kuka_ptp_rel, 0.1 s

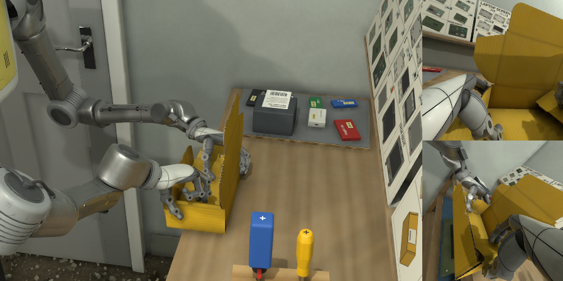R joints 58 45 -97 111 -9 -42 80, 568 9 59, 30 7 -95, 64 72 26, 50, tips 13 15 134, 26 78 135, 7 84 135, -10 44 66. L joints 4 17 -11 104 44 -37 23, 622 194 27, 28 -74 -61, -95 -13 -28, 64, tips 13 -14 130, 26 -94 135, 7 -94 135, -11 -43 71. Torso joints 823. Base. Camera 809 -995 880, -16 83 -53, 98 18 -1

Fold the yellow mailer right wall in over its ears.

R: PTP_REL {A1 0.76, A2 0.03, A3 -0.66, A4 0.02, A5 0.78, A6 0.26, A7 -0.78}
R: GRIP(35.5)
R: SET_thumb({thumb_x 0.0, thumb_y 5.7, thumb_z -0.9})
R: SET_index({index_x -1.0, index_y -1.4, index_z 0.3})
R: SET_middle({middle_x 0.0, middle_y -2.3, middle_z -1.0})
R: SET_ring({ring_x 0.0, ring_y 1.0, ring_z -0.1})
L: GRIP(76.0)
L: SET_index({index_x -0.9, index_y 0.8, index_z -1.4})
